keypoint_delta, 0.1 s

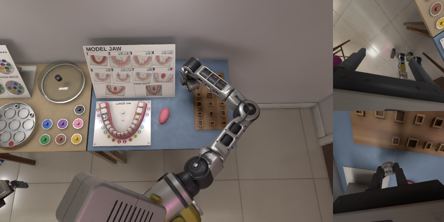R 97 1111 502, 0 100 1, 38 1 -93, 29. L -591 948 -10, 0 100 0, 79 0 61, 110. Base. Camera 1207, -1 95 32, 100 1 0

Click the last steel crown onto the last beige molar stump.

R445499471507501469492500526 B500500500
